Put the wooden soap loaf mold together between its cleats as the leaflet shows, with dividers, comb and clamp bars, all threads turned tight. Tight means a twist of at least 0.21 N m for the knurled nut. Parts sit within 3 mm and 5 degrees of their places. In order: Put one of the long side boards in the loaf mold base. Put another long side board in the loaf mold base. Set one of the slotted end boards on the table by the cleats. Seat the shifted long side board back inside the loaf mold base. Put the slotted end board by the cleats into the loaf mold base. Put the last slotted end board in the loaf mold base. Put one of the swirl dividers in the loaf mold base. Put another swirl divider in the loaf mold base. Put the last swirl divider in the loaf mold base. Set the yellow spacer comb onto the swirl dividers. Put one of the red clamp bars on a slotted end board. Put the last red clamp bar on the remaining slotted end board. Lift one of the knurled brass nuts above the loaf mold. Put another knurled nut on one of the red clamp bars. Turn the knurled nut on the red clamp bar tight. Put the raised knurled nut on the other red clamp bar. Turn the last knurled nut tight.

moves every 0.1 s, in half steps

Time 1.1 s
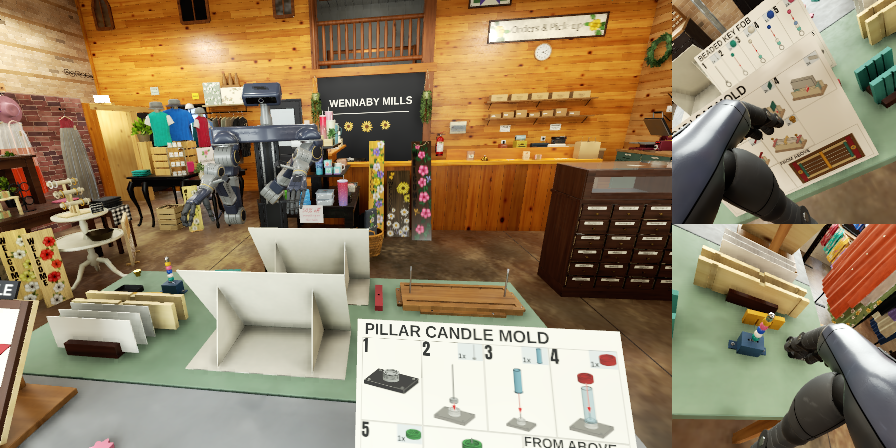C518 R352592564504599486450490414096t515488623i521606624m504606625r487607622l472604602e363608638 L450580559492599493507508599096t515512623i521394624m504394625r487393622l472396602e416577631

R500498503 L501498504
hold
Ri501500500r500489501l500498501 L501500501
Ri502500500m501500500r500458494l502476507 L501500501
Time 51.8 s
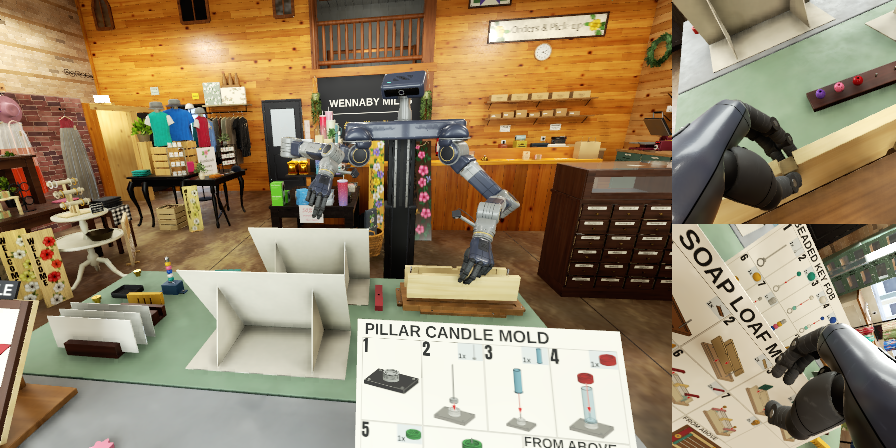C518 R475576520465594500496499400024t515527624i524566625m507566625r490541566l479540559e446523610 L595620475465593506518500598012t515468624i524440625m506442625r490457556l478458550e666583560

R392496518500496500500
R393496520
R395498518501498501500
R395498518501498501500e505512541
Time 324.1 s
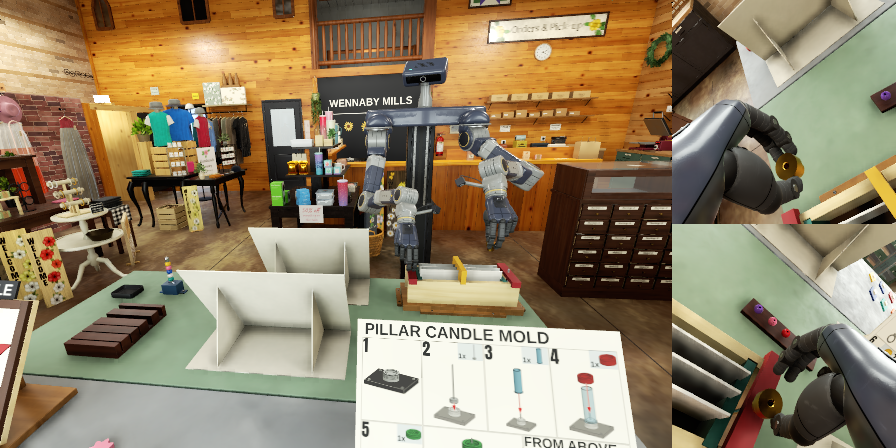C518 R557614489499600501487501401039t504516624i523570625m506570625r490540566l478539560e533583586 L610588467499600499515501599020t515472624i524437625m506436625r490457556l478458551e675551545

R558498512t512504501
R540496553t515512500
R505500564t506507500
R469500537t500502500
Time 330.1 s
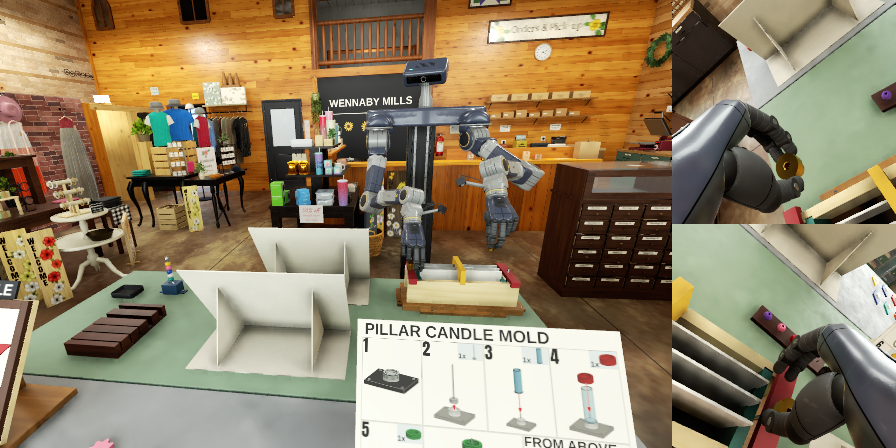C518 R563614489500600500487500401035t515521624i524571625m506571625r490540566l478539560e535583585 L611588467498600499515501599020t516472625i524437625m506437625r490457556l478458551e675552545

R517500569
R485498557t500501500
R458500528
R437502514m499494499
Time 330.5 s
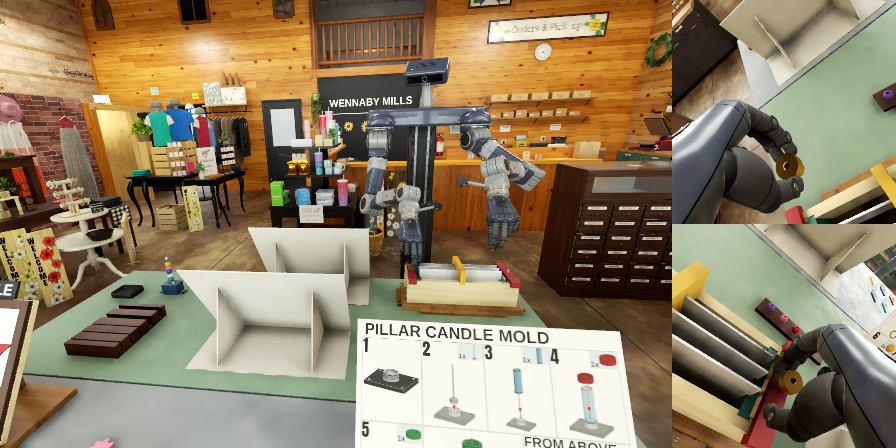C518 R560614498501600499488499401039t515524624i524573626m508582627r490540566l478539560e535588594 L612588467498600499514502599020t515472625i524437625m506436625r490457556l478458551e676552545

R436504510m497487498
R449506477t500499500i498493499m498485497
R474502442i497488499m499494499e484468441
R512496451m500501500e492470444
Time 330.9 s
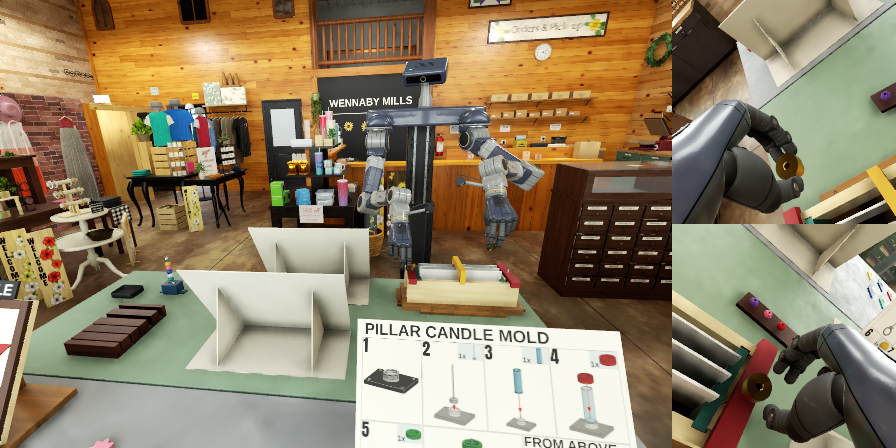C518 R552614491501600500487500401031t515523624i523570625m506568625r490540566l478539560e532585590 L610588467498600499515502599020t515472625i524437625m506436625r490457556l478458551e675551545

R543498482i500499500
R558500492i500501500
R562498497
R545498532t511508500i500501500
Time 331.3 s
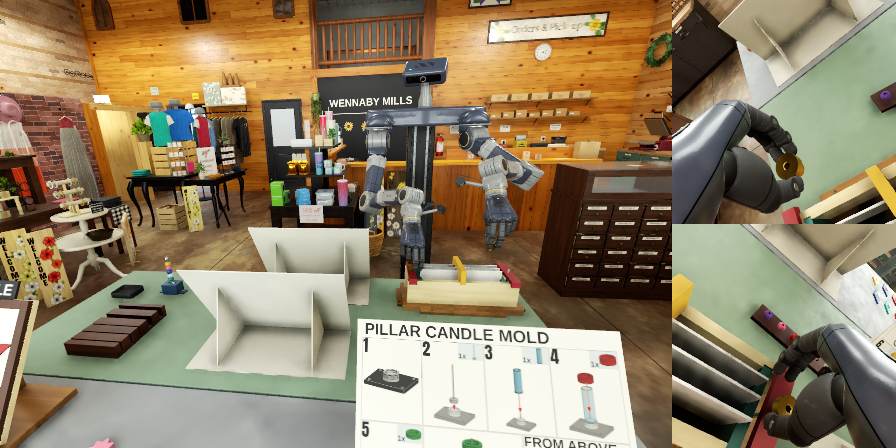C518 R561614489501600500487501401039t511516624i523570625m506570625r490540566l478539560e534583585 L611588467498600499515502599020t515472625i524437625m506436625r490457556l478458551e675551545

R519500564t507509500
R485500555t501502500
R455502528
R436502516t498499500
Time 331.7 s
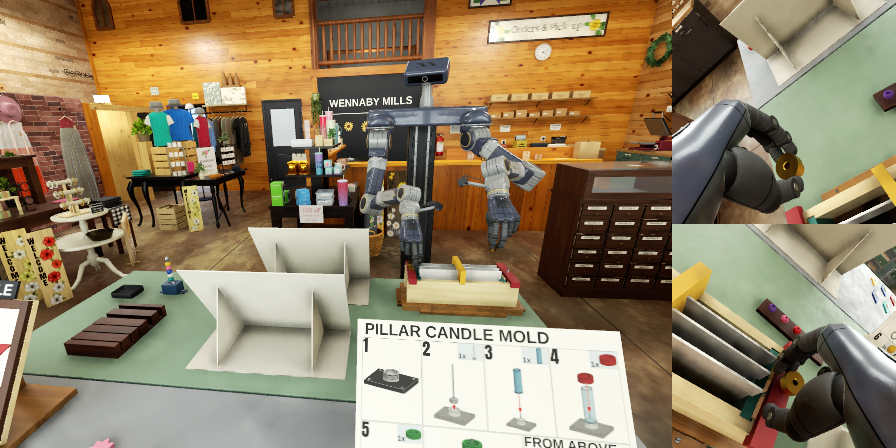C518 R560614498501600499488499401038t516523624i524572625m508582627r490540566l478539560e535588594 L612588467498600499514501599020t515472625i524437625m506436625r490457556l478458551e676551545

R432504511m498489498
R447504478m498485497
R473502444i497488499m500494499
R512496451i499495499m500501500 Lt499492498
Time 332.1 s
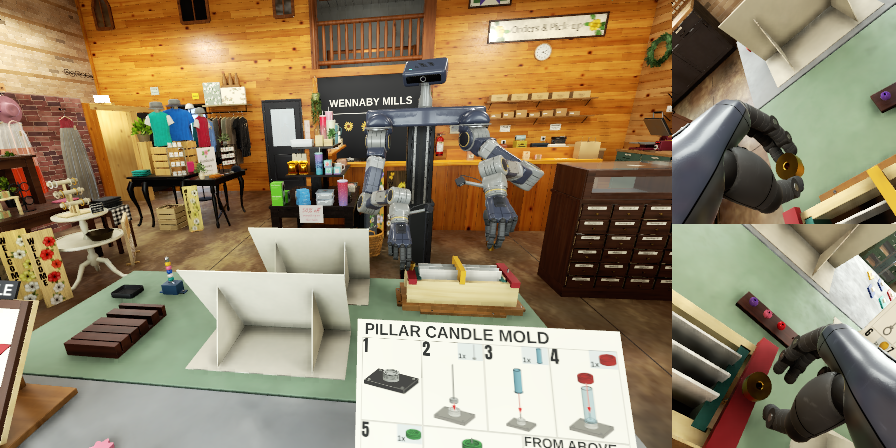C518 R552614491501600500487500401031t515523624i523570625m506568625r490540566l478539560e532586590 L610588468498600499515502599020t515472625i524437625m506436625r490457556l478458551e675551545

R545498481i500499500
R557500491i501501500 Lm500503500
R560498497
R545498532t511508500e505508512
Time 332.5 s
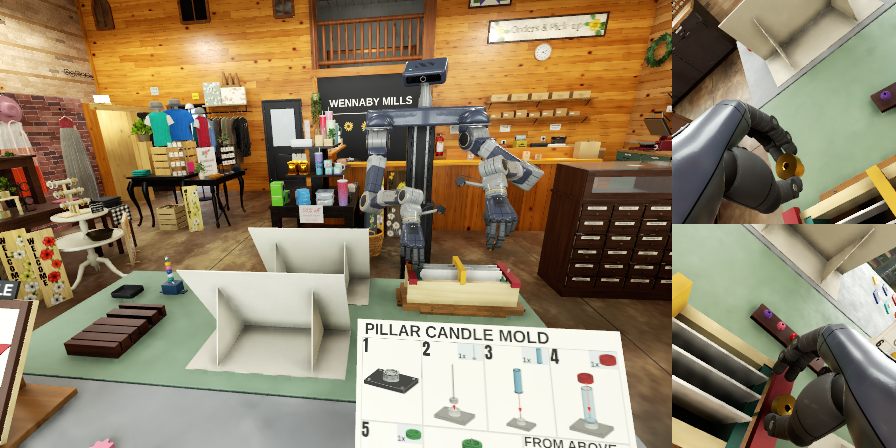C518 R563614490500600500487500401036t513519624i524570625m506571625r490540566l478539560e535583586 L611588467498600499515502599020t514472625i524437625m506436626r490457556l478458551e675551545

R521498565t508510499
R485500555t501502500
R456502527
R438504516m499494499 Lt502492498m500504498
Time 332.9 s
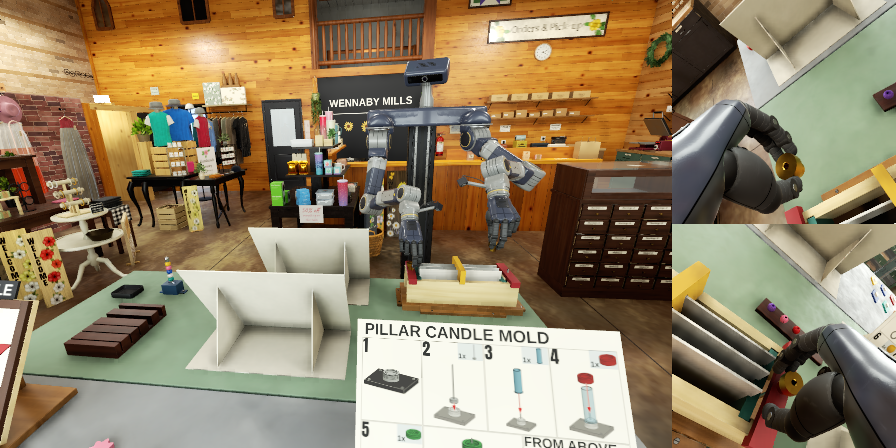C518 R562614497501600499488499401037t516524624i524571625m509580627r490540566l478539560e534588593 L612588467498600499514501599020t514472625i524437625m506436626r490457556l478458551e676551545

R434504512m498489498
R447504478t499500500m498486498
R473502444i496489499m499494499
R513496452m499500500
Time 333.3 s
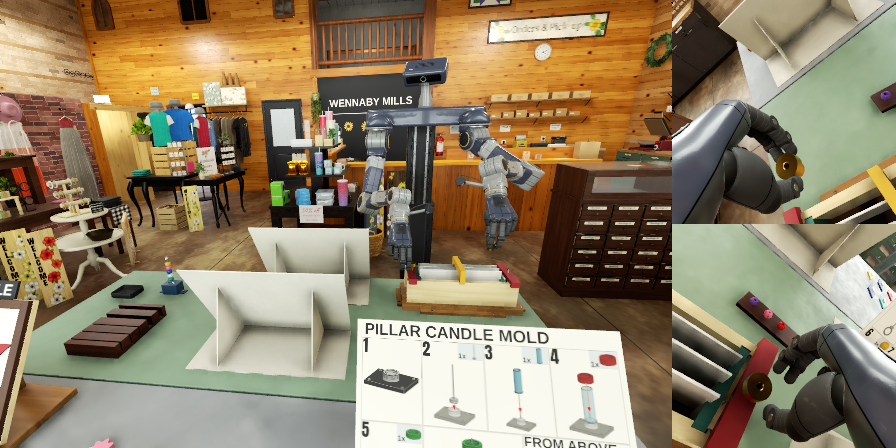C518 R552615491501600500487500401031t515523624i523570625m506568625r490540566l478539560e532585590 L611588467498600499515502599020t515472625i524437625m506436625r490457556l478458551e675552545

R543498482i500499500m500503500
R557498491t501500500i501501500
R560498497t507503500
R545496532t512508500
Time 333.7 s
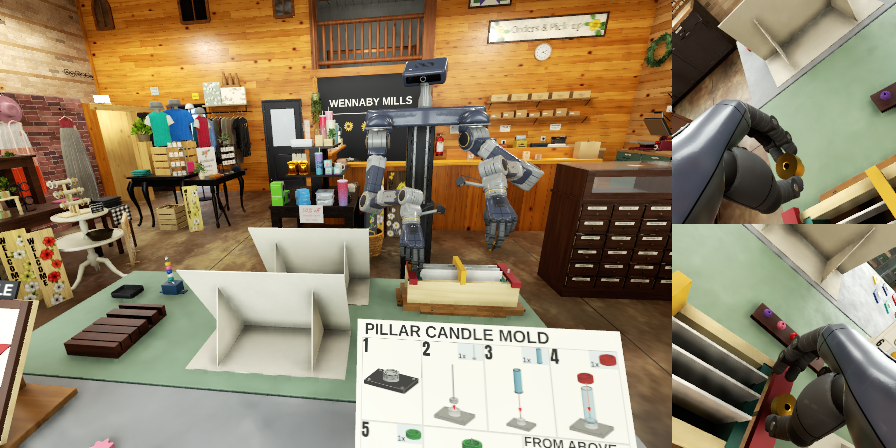C518 R562614490500600500487500401036t513519624i524570625m506571625r490540566l478539560e535583586 L611588467498600499515502599020t515472625i524437625m506436625r490457556l478458551e675551545

R521496565t510510499
R485500555t502502500
R458502528t498500500
R437502514
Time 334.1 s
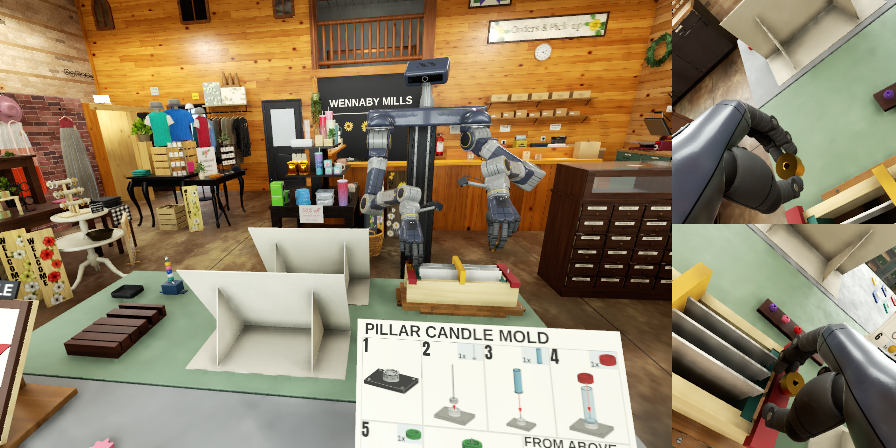C518 R561614498501600499489499401037t516524624i524571625m509581627r490540566l478539560e535588594 L612588467498600499514502599020t515472625i524437625m506436625r490457556l478458551e676551545

R430504510t498499500m498490499
R443504476i498499500m498485498e481486477
R454504442i496495499m499485497e481468441
R502500452i497495499m499496499
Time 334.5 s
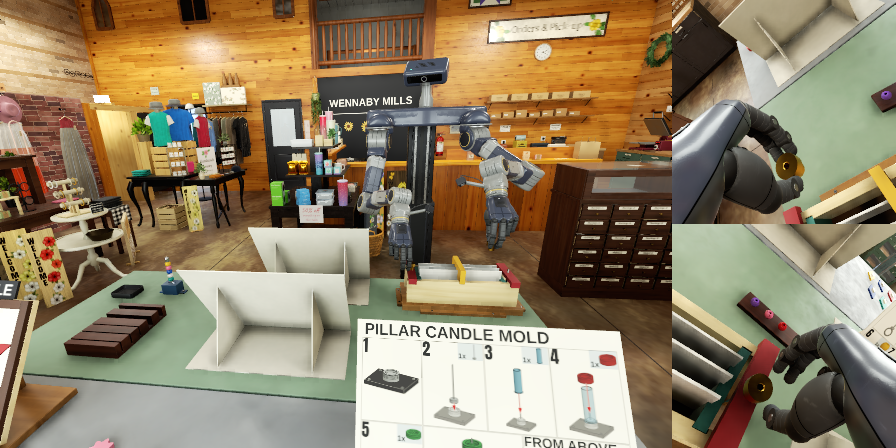C518 R552615491501600500487500401031t515523624i524571625m506567624r490540566l478539560e532585590 L610588467498600499515502599020t515472625i524437625m506436625r490457556l478458551e675551545

R540498482i499499500m500502500
R557496491m500504501
R562496497t506501501
R552496533t514503501
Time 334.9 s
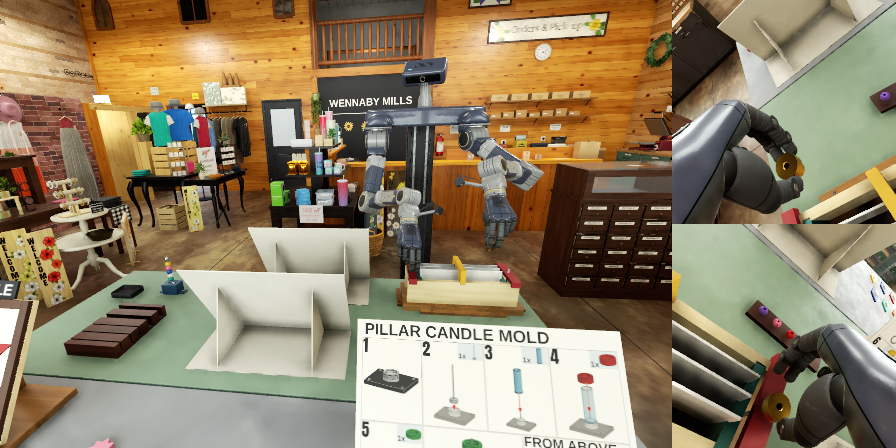C518 R560615490500600501487501401039t501516623i523571625m506570625r490540566l478539560e534583586 L610588467499600499515502599020t515472625i524437625m506436625r490457556l478458551e675551545

R540496567t522507502
R494498552t510506500
R461502525t500501500i500494499
R438504516
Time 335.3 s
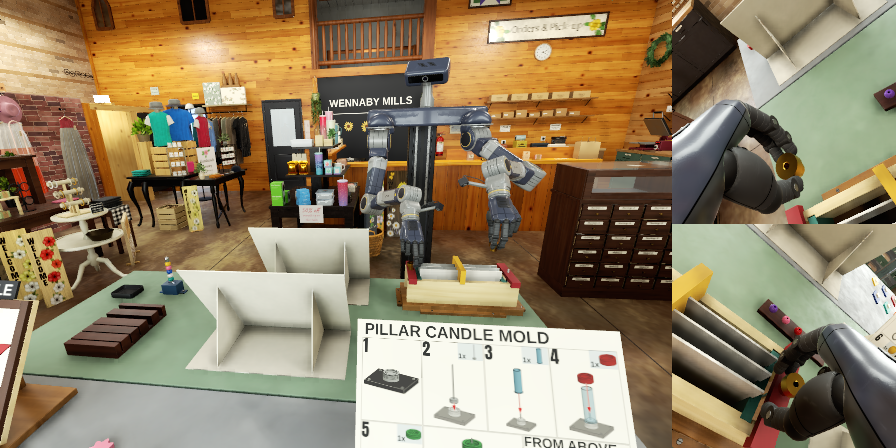C518 R561614497500600499488499401037t517524624i523571625m508580627r490540566l478539560e535588594 L613588467498600499514501599020t515472625i524437625m506436625r490457556l478458551e676551545

R427504513t497499500m498491498
R441502478m498486497
R461502443i496491499m499488497
R510498452i499496500m500499500
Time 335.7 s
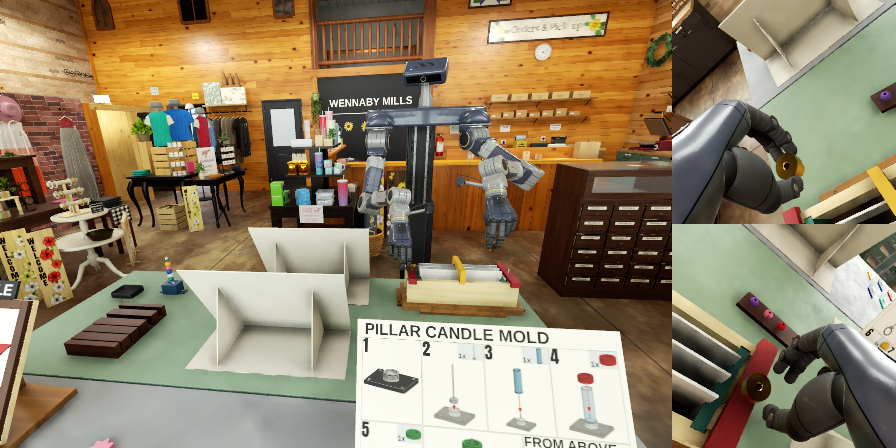C518 R552615491501600500487500401031t515523624i523570625m506567624r490540566l478539560e532586590 L610588467499600499515502599020t515472625i524437625m506436625r490457556l478458551e675551545

R540498485m500502501
R536498516i500501500
R524498532m500502500
R513498526t509501500
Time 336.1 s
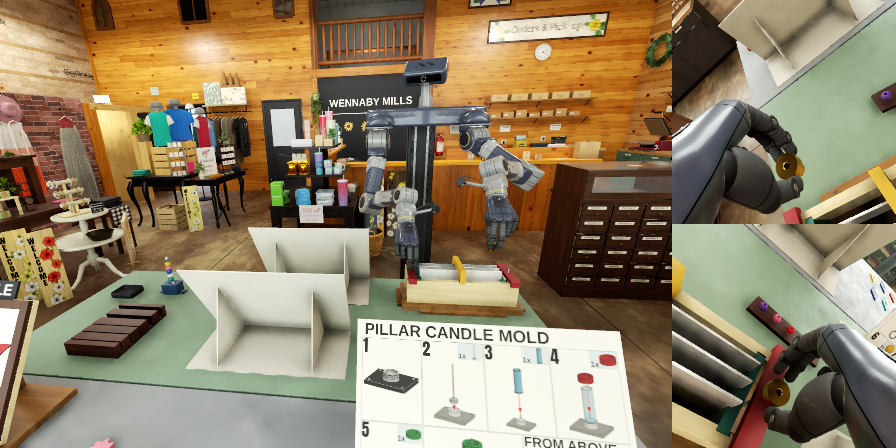C518 R558615494501600500487500401033t514522624i523571625m506570625r490540566l478539560e534586590 L611588467498600499515501599020t515472625i524437625m506436625r490457556l478458551e675551545

R502498511t503501500
hold
Rt499500500
hold
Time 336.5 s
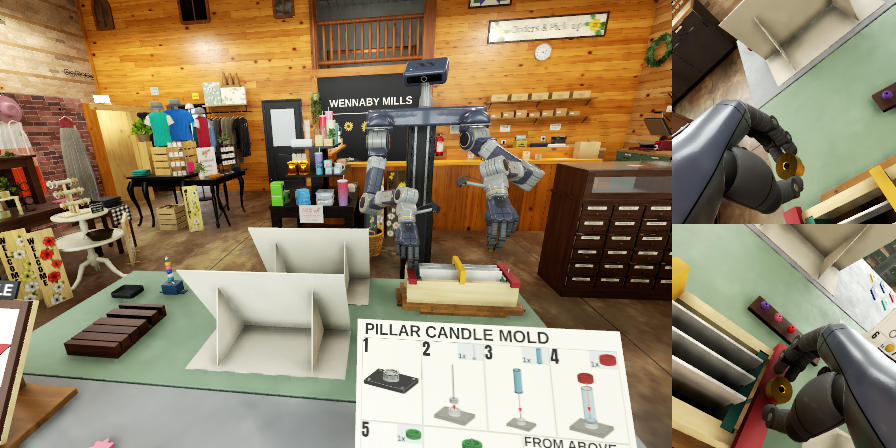C518 R558615494500600500487500401033t516523624i523571625m506571625r490540566l478539560e534586591 L611588467498600499514501599020t515472625i524437625m506436625r490457556l478458551e675551545

hold
hold
R498498504
hold
hold
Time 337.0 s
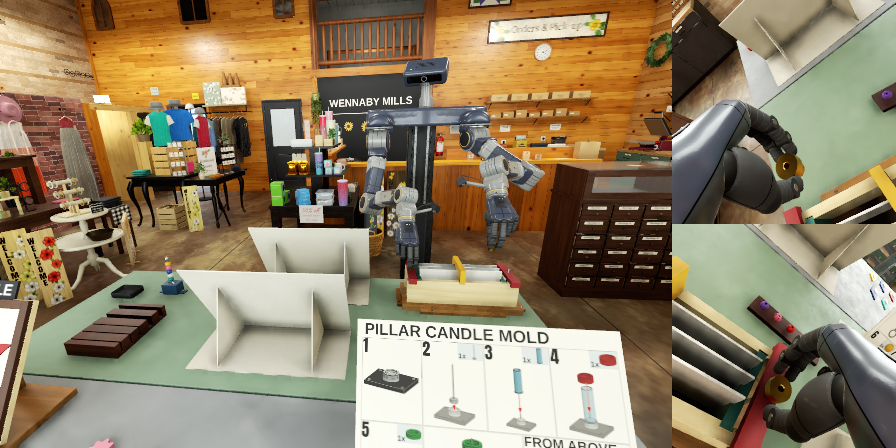C518 R558615494500600500487500401033t515523624i523571625m506571625r490540566l478539560e534586591 L611588467498600499514502599020t515472625i524437625m506436625r490457556l478458551e675551545

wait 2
R501500501t500504500i500496500m500496500
Rt500505500
Ri500496500m500496500
R500498503t500504500i500496500m500496500
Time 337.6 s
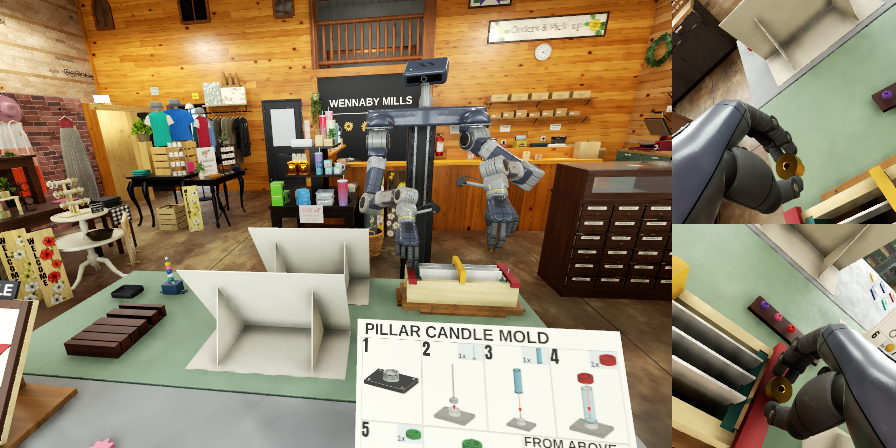C518 R558615494500600500487500401025t515527624i523567625m506567625r490540566l478539560e534586591 L611588467498600499514502599020t515472625i524437625m506436625r490457556l478458551e675551545

Rt500499500i500496500m500496500
Ri500496500m500496500
Rt500501500i500499500m501500500
Rt501514497i499495498m500495498r500501499l501501498
Rt502525492i499490496m500490495r500500497
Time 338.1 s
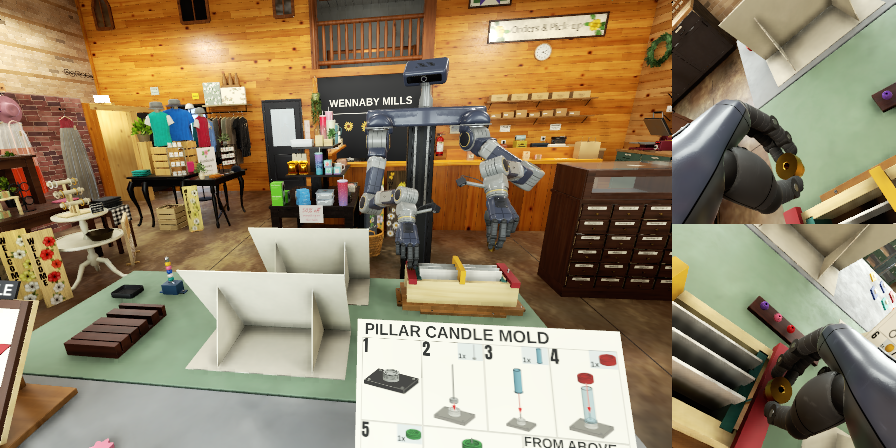C518 R558615494500600500487500401023t515526624i524564626m506565625r490540566l478539560e534586591 L611588467498600499514501599020t515472625i524437625m506436625r490457556l478458551e675551545

Rt503531488i498486495m499486494l501500497
Ri498485495m499486494r500500497l501500497
Rm499486494r500500497
R501498501500504500500i498485495r500500497l501500498
